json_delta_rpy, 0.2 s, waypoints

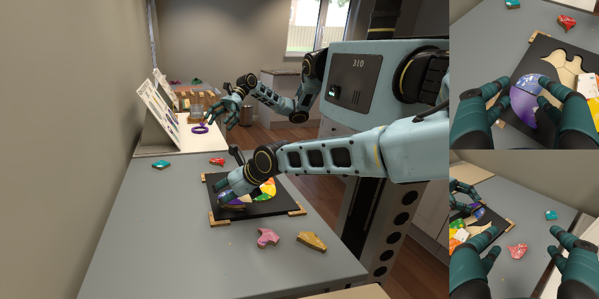R 448 -245 161, 63 53 -57, 64 -76 0, 79, tips 19 -48 131, 19 48 131, -19 48 131, -19 -48 131. L 470 70 55, 31 -60 -74, -89 -46 0, 43, tips 19 29 131, 19 -30 131, -19 -31 131, -19 29 132. Base. Camera 579 593 422, -17 -90 -41, -98 18 1

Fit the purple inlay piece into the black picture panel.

{"right": {"position": {"x": -0.1, "y": -0.1, "z": 0.0}, "rotation": {"roll": 0.1, "pitch": 0.0, "yaw": 0.1}, "thumb": {"thumb_x": 0.0, "thumb_y": 0.1, "thumb_z": -0.1}, "index": {"index_x": 0.0, "index_y": -0.3, "index_z": -0.1}, "middle": {"middle_x": 0.0, "middle_y": 0.3, "middle_z": 0.0}, "ring": {"ring_x": 0.0, "ring_y": -0.6, "ring_z": -0.2}}, "left": {"position": {"x": 0.0, "y": -0.7, "z": -0.3}, "rotation": {"roll": 0.1, "pitch": -0.3, "yaw": 0.5}, "thumb": {"thumb_x": 0.0, "thumb_y": -0.9, "thumb_z": 0.2}, "index": {"index_x": 0.0, "index_y": -0.2, "index_z": 0.0}, "middle": {"middle_x": 0.0, "middle_y": 9.3, "middle_z": -2.0}, "ring": {"ring_x": 0.0, "ring_y": -9.1, "ring_z": -2.4}}, "base": {"forward": 0.7, "left": 0.4, "turn_left": 0.0}}
